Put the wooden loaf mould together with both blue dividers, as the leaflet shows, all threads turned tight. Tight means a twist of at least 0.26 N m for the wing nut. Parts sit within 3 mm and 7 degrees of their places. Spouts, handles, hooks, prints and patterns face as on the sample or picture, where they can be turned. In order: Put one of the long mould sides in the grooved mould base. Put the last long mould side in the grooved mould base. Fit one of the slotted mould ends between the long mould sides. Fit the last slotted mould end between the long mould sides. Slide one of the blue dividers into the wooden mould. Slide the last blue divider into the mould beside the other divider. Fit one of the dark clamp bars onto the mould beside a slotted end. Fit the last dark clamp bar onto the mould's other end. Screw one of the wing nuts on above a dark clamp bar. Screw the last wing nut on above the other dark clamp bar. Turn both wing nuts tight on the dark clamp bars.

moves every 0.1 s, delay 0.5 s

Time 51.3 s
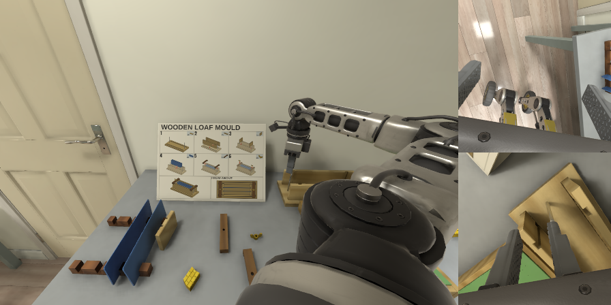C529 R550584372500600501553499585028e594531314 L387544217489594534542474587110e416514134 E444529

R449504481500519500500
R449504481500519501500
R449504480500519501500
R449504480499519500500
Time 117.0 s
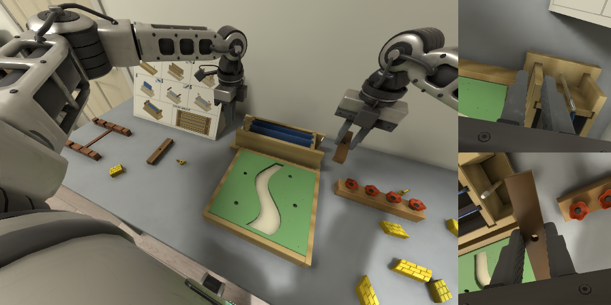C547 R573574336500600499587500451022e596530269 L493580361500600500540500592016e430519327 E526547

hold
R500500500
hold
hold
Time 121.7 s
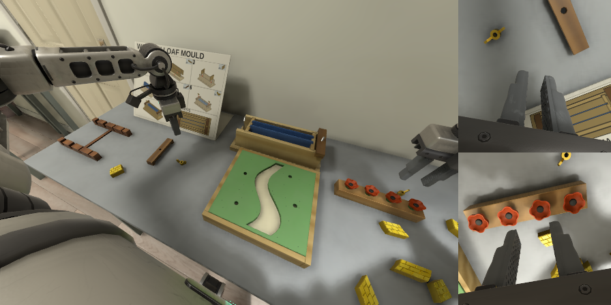C547 R614580299500600501592500460032e625534228 L455588356500600500445500583016e400524310 E526547

L484504497499482500500
L485505497500482500500
L486510498500483500500
L489514498500487500528
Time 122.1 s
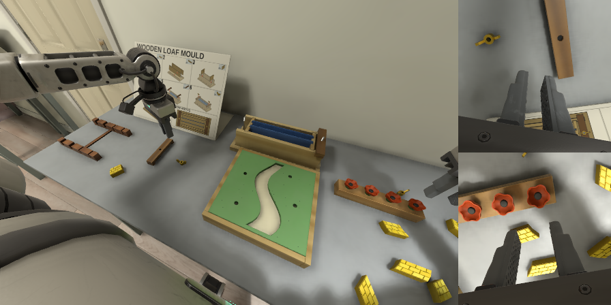C547 R618582295500600500592500460032e626534223 L449589355500600500426500567016e396526305 E526547

L493516499500493500500
L498515499
L500509500
L501502500500500500500
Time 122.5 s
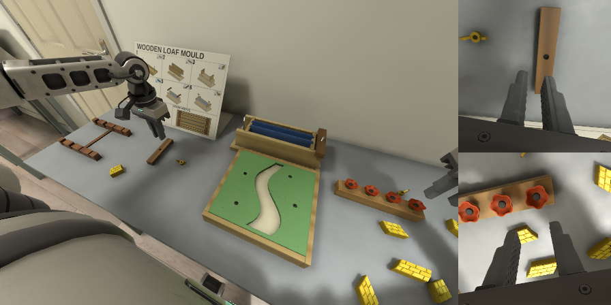C547 R618582295500600500592500460032e626534223 L441592354500600500409500541016e393527301 E526547

hold
hold
L500505501500500500489
L499511501
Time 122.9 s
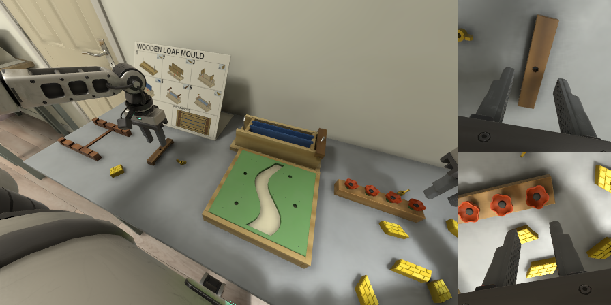C547 R618582295500600500592500460032e626534223 L439598353500600500406500535044e393528301 E526547

L499515501
L499516501
L499513500
L500509500
L501505500
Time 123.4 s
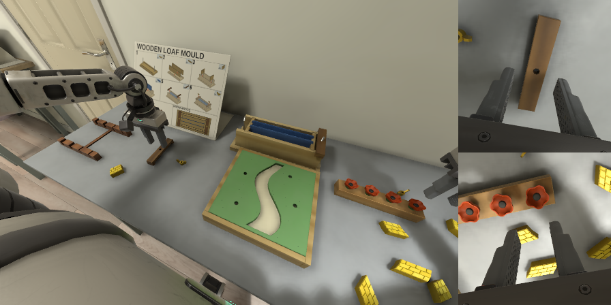C547 R618582295500600500592500460032e626534223 L439600354500600500406500535033e393528301 E526547

L500502500
L500500500500499500500
L500500500500499500467
hold
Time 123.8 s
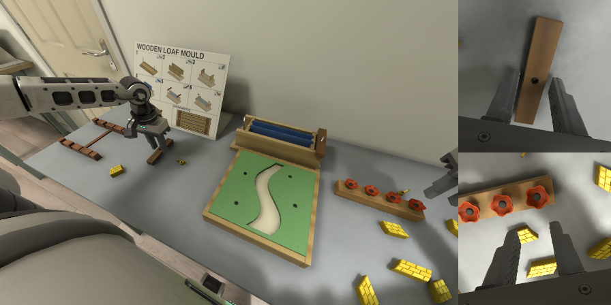C547 R618582295500600500592500460032e626534223 L439606354500600500406500535033e394529302 E526547

hold
hold
hold
hold
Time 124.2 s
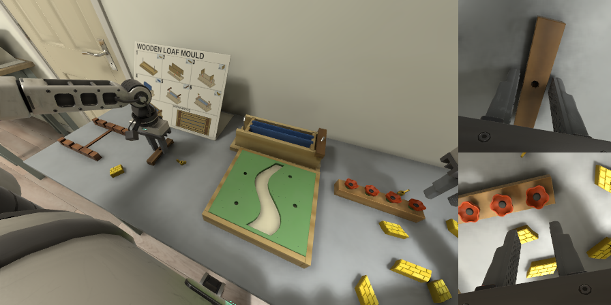C547 R618582295500600500592500460032e626534223 L439607354500600500406500534033e394529302 E526547

L500493500
L500485500
L500472500
L501463500
L509464502
Re501500500 L519471503500501500500e508491510
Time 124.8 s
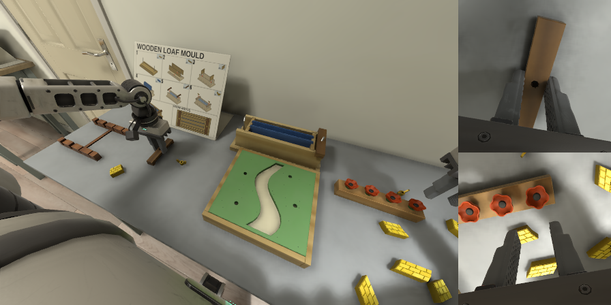C547 R618582295500600500592500460032e626534223 L439606354500600500406500534023e394529302 E526547

R500500500 L533480506e517490521
L545486508500501501500e526489528
L551491508
L552490509500501500500
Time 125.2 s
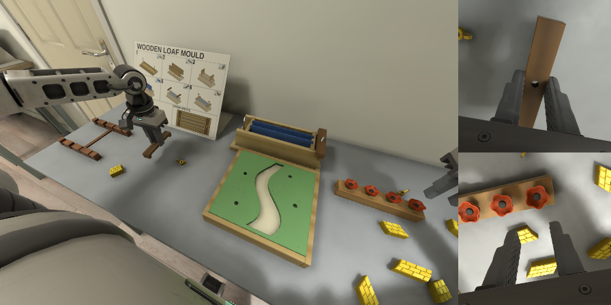C547 R618582295500600500592500460032e626534223 L441592354500600500406500534023e393527301 E526547

L552489509500502499500
L552489509
L553490509500501499500
L553490509501502500500
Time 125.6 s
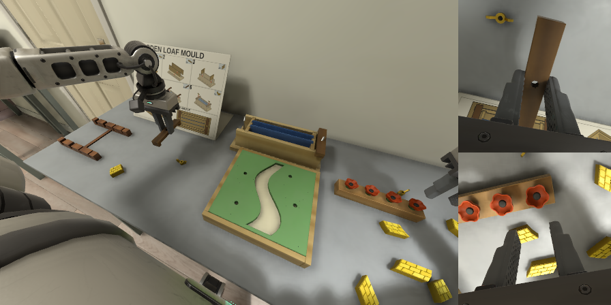C547 R618582295500600500591500460032e626534223 L459584357499600500407499536023e404522312 E526547

L552489509
L552489509500501499500
L551489509500501499500
L548491508500502500500
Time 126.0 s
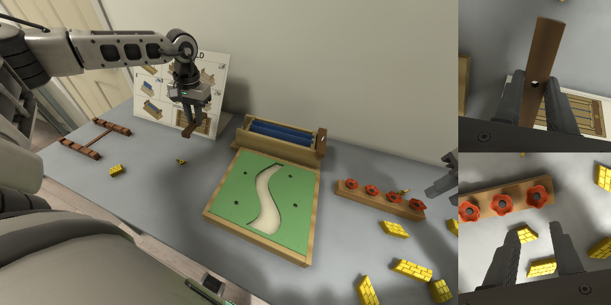C547 R618582295500600500592500460032e626534223 L479580361500600499407500537023e421519324 E526547

L540494507
L529499505
L515506503
L505510501
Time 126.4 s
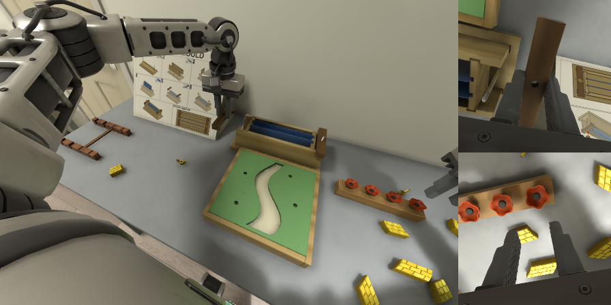C547 R618582295500600500592500460032e626534223 L503575365500600499408500539023e443517330 E526547

L500507501
L500502500
R500500500 L500500500
hold
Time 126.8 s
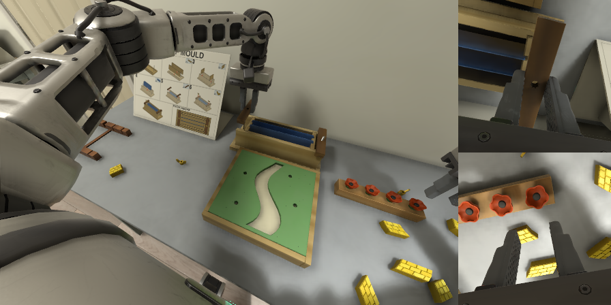C547 R618582295500600500592500460032e626534223 L518574368500600499409500541023e457517330 E526547

L499500501
L496502503
L493505505
L491507507
L491507508500499500500
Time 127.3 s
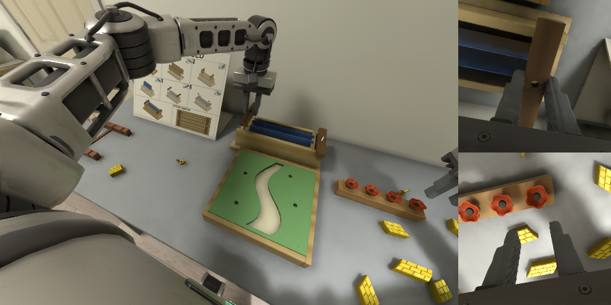C547 R618582295500600500592500460032e626534223 L519576368500600500409500541023e457518330 E526547

L494507505
L498507502
L500507500
L501507499
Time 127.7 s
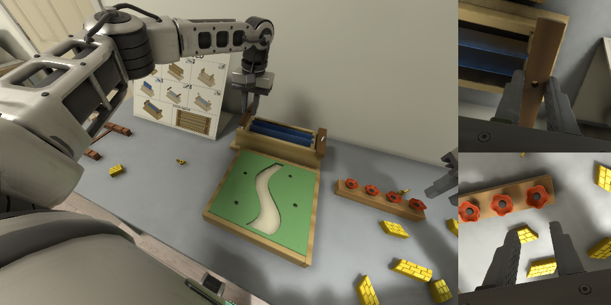C547 R618582295500600500592500460032e626534223 L517578369500600500409500541023e456519331 E526547

L500507500
L500507500
L500507500
L500507500
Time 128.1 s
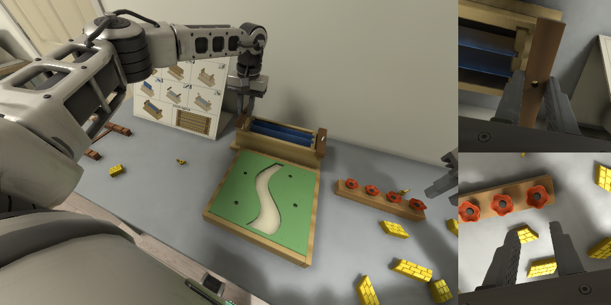C547 R618582295500600500592500460032e626534223 L515581371500600500408500540023e455521331 E526547

L500506500
L500505500
L500503500
hold
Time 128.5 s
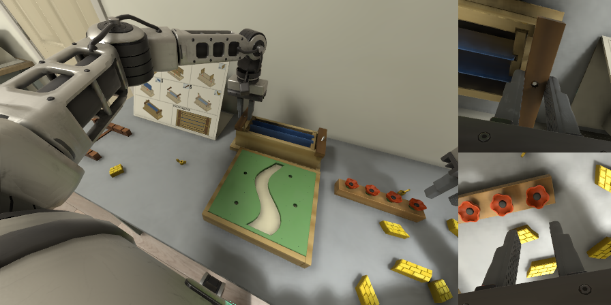C547 R618582295500600500592500460032e626534223 L515584371500600500408500540023e455522331 E526547

hold
hold
L500500500500500500510
hold
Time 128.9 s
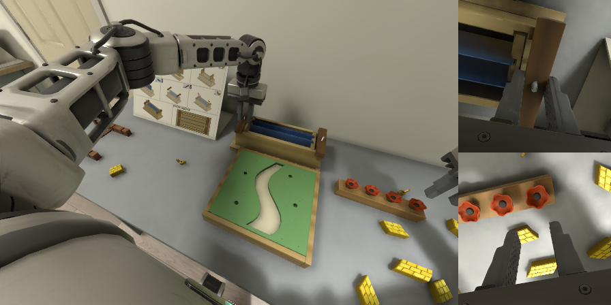C547 R618582295500600500592500460032e626534223 L515587371500600500408500540023e456523331 E526547

hold
hold
L500499500e501496500
L500494500
L500487500
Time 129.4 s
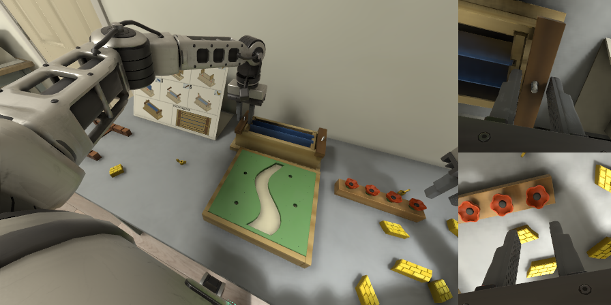C547 R618582295500600500592500460032e626534223 L515587371500600500408500540033e456523331 E526547

L499479499500501500500
L497475498500503500500
L491483495500507500500
L484495491500511500500
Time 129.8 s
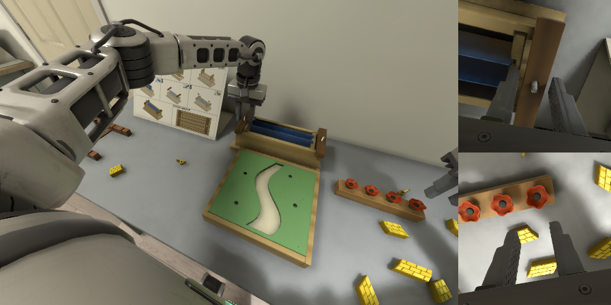C547 R618582295500600500592500460032e626534223 L515586371500600500408500540033e456522331 E526547

L479503489500515500500
L478506488500517500500
L477507487500518500500
L476507487500518500500
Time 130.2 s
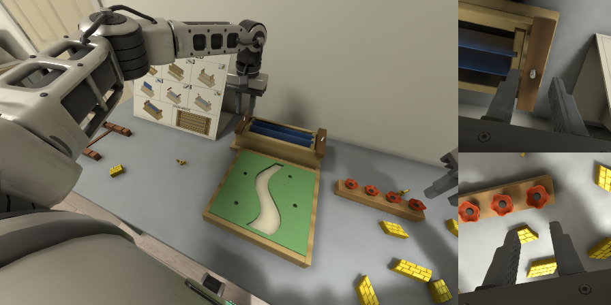C547 R618582295500600500592500460032e626534223 L512577369500600500412500547033e453518331 E526547

L476507487500518500500
L477507487499518500500
L477507487499518501500
L477507487500518501500
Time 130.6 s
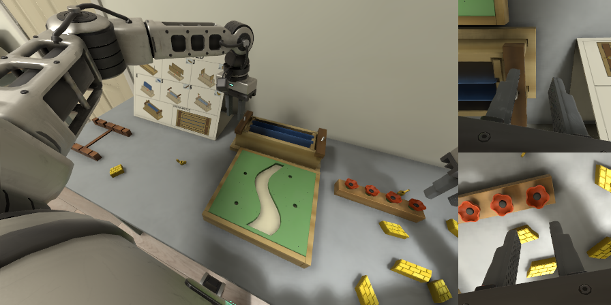C547 R618582295500600500592500460032e626534223 L502580364500600500427500568033e440519329 E526547

L477507487500517500500
L477507487500517500500
L476507487500518500500
L476506487499518500500
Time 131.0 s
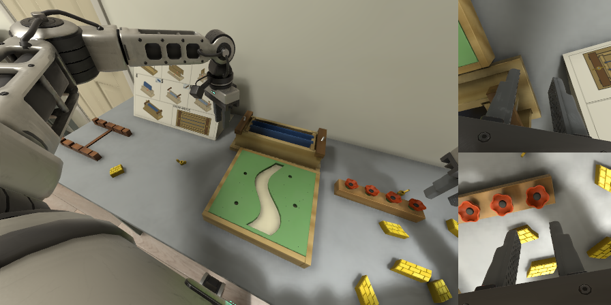C547 R618582295500600500592500460032e626534223 L493582359500600500446500584033e429520327 E526547

L477506487499518500500
L477507487500518500500
L477507487500518500500
L477507487500517500500
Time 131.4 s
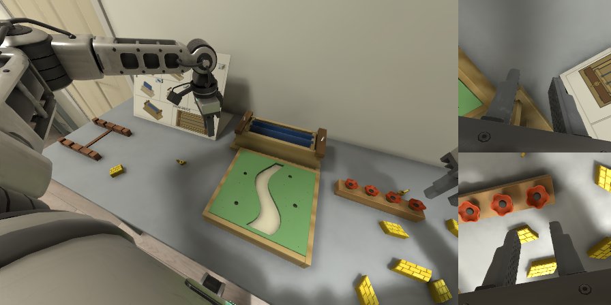C547 R618582295500600500592500460032e626534223 L481586352500600501474500597033e417522322 E526547

L477507487500517500500
L477509487500517501500
L481514490500514501500
L487518493499510500500
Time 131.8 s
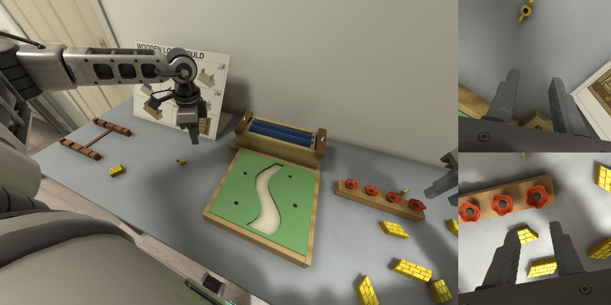C547 R618582295500600500592500460032e626534223 L471589346500600500502500600033e407524316 E526547

L493517496499506500500
L498514499
L500508500
hold
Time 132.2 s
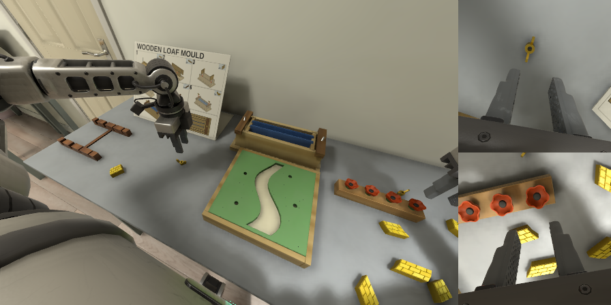C547 R618582295500600500592500460032e626534223 L462594341500600501525500597033e399526309 E526547

L500500500
Re500500501 Le501496501
hold
hold
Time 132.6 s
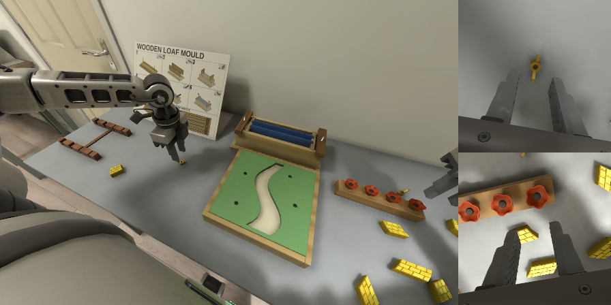C547 R618582295500600500592500460032e626534223 L461599341500600500528500596033e399528308 E526547

L500506500500499500490
L500513501
L500517501500499500500
L500518501
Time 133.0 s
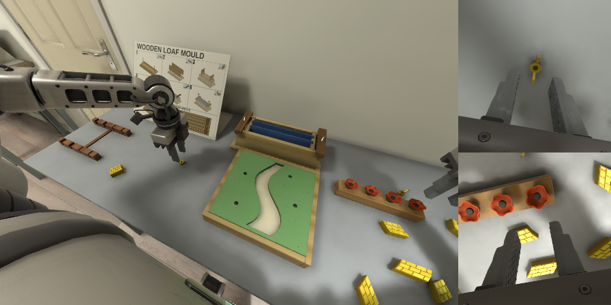C547 R618582295500600500592500460032e626534223 L461599341500600500528500596033e399527308 E526547

L500515500
L500511500
L500506500
hold
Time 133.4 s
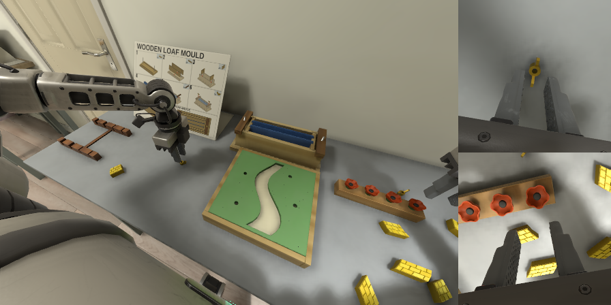C547 R618582295500600500592500460032e626534223 L461605341500600500527500596023e400528309 E526547

hold
L499500500500500500477
hold
L500500500
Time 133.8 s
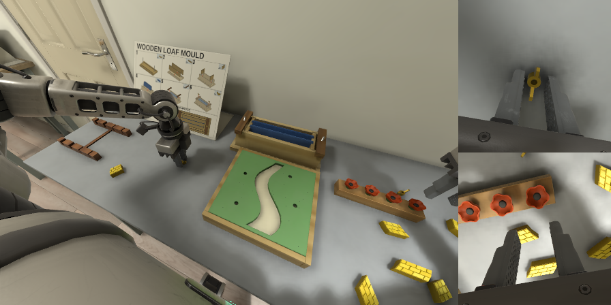C547 R618582295500600500592500460032e626534223 L461609341500600500527500596023e401529310 E526547

hold
hold
hold
L500493500
L500485500
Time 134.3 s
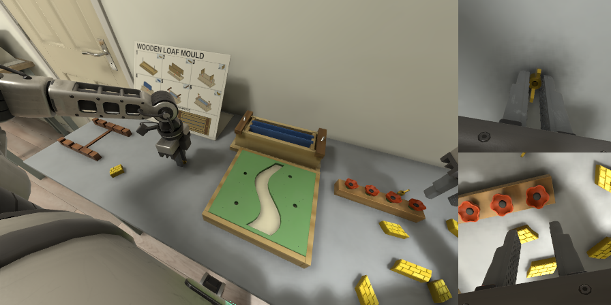C547 R618582295500600500592500460032e626534223 L461609341500600500527500596013e400529310 E526547

L500472500
L502462501500499500500
L507464503500496500500
L513472506500492500500
L522482512500487500500
L530488516500483500500e526490522
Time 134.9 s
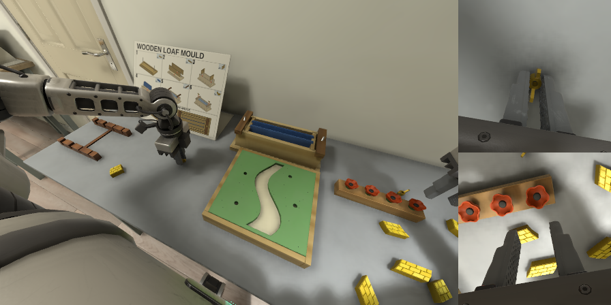C547 R618582295500600500592500460032e626534223 L461602341500600500527500596013e399528308 E526547

L533490516500482500500
L534490516500482500500
L533491516500481500500
L533491517500481500500
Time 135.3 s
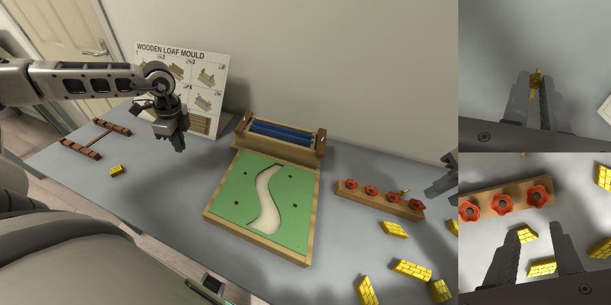C547 R618582295500600500592500460032e626534223 L467589344500600500515500599013e403525312 E526547

L533490517501482500500
L533490517501482500500
L533490516500481499500
L533490516500481499500
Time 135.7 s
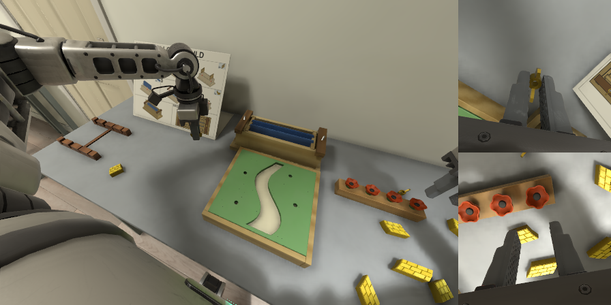C547 R618581295500600500592500460032e626534223 L479584350500600500490500600013e416521321 E526547

L532490517500482500500
L532490517501482500500
L529492515501483500500
L524494512500486500500
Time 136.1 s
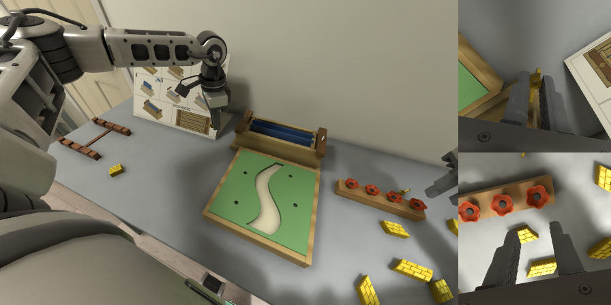C547 R618581295500600500592500460032e626534223 L496580359500600500458500591013e431519327 E526547

L515500507500492500500
L507505503501497500500
hold
L500501501
